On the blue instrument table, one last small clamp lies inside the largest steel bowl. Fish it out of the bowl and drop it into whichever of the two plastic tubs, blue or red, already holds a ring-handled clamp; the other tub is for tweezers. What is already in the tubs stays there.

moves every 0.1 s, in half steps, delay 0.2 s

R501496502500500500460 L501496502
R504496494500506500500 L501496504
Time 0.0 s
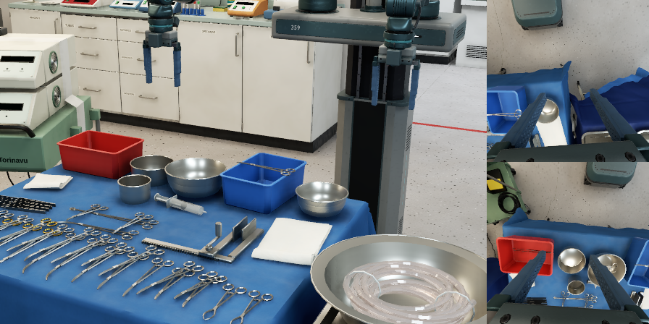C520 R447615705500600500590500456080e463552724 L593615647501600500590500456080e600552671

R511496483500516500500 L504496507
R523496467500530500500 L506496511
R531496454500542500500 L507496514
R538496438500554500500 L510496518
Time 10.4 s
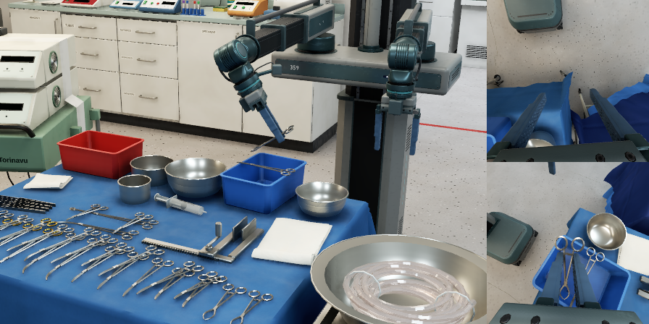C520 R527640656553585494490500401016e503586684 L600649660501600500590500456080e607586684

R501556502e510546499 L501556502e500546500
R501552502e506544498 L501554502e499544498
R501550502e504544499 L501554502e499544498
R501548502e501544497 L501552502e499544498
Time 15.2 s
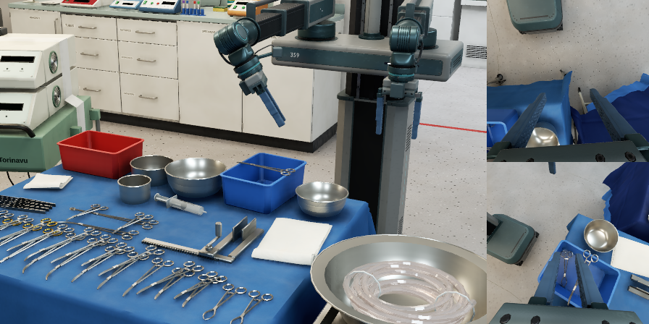C520 R527628657553585494490500401027e503575684 L600638660501600500590500456080e607575684

hold
hold
hold
hold
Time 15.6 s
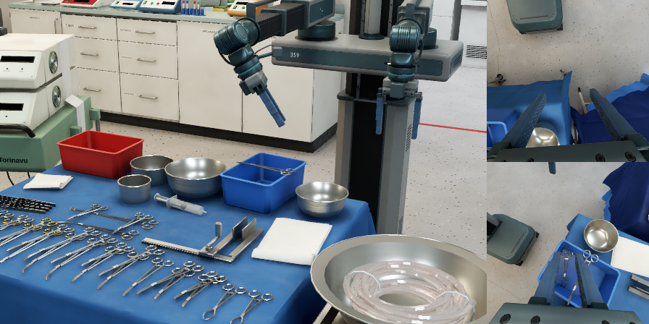C520 R527628657553585494490500401027e503575684 L600638660501600500590500456080e607575684

done
